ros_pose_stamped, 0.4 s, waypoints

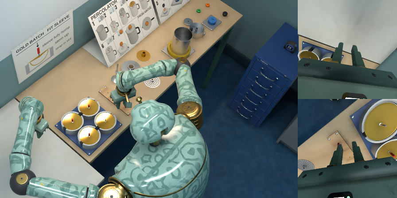R 421 -205 877, 1 1 -100, 34 94 1, 26. L 561 190 950, 0 2 -100, 98 18 0, 24. Base. Camera -170 637 2559, 26 -48 -84, -76 -64 13
right_pose: {position: {x: 0.4210, y: -0.2046, z: 0.8775}, orientation: {x: 0.175, y: 0.985, z: 0.006, w: 0.002}}
right_gripper: {position: 0.0263}
left_pose: {position: {x: 0.5610, y: 0.1901, z: 0.9496}, orientation: {x: -0.639, y: -0.769, z: -0.007, w: 0.008}}
left_gripper: {position: 0.0245}
base: {forward: 0.0000, left: 0.0000, turn_left: 0.000}

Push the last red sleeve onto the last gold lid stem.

right_pose: {position: {x: 0.4205, y: -0.2415, z: 0.8315}, orientation: {x: 0.175, y: 0.985, z: 0.003, w: 0.005}}
left_pose: {position: {x: 0.5611, y: 0.1901, z: 0.9498}, orientation: {x: -0.640, y: -0.769, z: -0.008, w: 0.009}}
base: {forward: 0.0003, left: 0.0005, turn_left: -0.001}
